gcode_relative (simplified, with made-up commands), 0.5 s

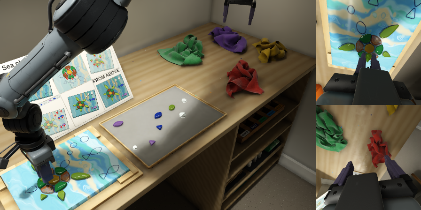R 130 -320 255, 0 0 -100, -94 -34 0, 94. L 239 613 71, 0 0 -100, -99 12 0, 18. Base. Camera -329 829 708, 49 -63 -61, -79 -61 -1

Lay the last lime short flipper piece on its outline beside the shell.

T2 G91 G1 X19.5 Y38.3 Z-5.0 A0.0 B-0.1 C-7.5 S6.8
